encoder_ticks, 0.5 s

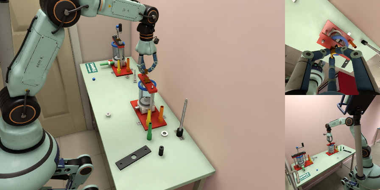R joints -14 15 81 -6 73 101, 501 103 240, 0 -5 -100, 7 -100 5, 19, tips 0 -15 145, 17 7 146, -17 8 146. Torso joints 107. Base. Camera 158 -691 741, 31 73 -60, 93 -36 3
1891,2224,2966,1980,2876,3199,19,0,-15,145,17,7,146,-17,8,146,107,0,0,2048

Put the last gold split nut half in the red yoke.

1901,2230,2992,1981,2845,3258,4,0,-15,144,10,6,144,-10,6,144,107,0,0,2048
